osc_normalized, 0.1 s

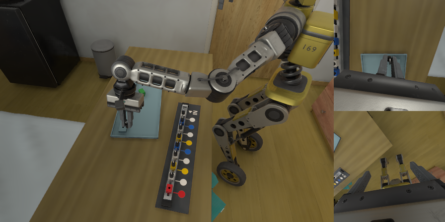R 341 -16 300, 0 0 -100, 0 -100 0, 110. L 344 699 93, -8 20 -98, 93 38 0, 12. Base. Camera -30 984 641, 39 -56 -73, -81 -59 1

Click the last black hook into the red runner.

[0.000, 0.000, 0.000, 0.000, 0.000, 0.000, -1.00, -0.133, 0.042, -0.003, -0.001, 0.006, -0.005, 1.00, 0.000, 0.000, 0.000]
